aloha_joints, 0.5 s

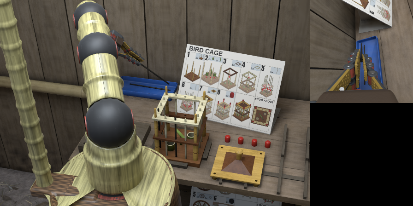R joints -24 63 17 44 -51 62 155, 855 158 200, 34 -60 -72, -88 7 -47, 5. Torso joints 373. Base. Camera -890 -359 1261, 79 20 -58, 22 -97 -4
[-0.417, 1.101, 0.290, 0.774, -0.885, 1.088, 2.698, 0.04, 0.373, 0.000, 0.000, 0.000]

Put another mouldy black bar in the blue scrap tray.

[-0.414, 1.174, 0.293, 0.723, -0.855, 0.999, 2.708, 0.00, 0.373, 0.000, 0.000, 0.000]
